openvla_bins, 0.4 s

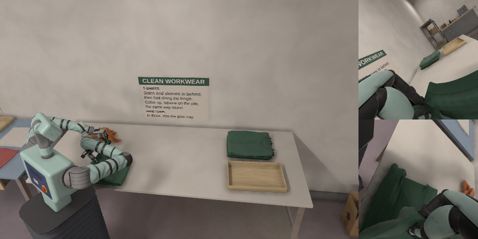R -569 287 1916, 49 77 41, -63 -2 78, 0, tips 11 36 104, 18 42 105, 2 43 107. L -536 149 2066, 48 77 41, -86 52 3, 0, tips 13 -26 103, 17 -34 103, 4 -36 104. Base. Camera 1449, -6 -83 -55

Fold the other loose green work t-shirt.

110 144 144 125 139 109 0 128 128 128 128 128 128 128 128 128 101 150 149 124 139 108 0 128 128 128 128 128 128 128 128 128 128 128 128
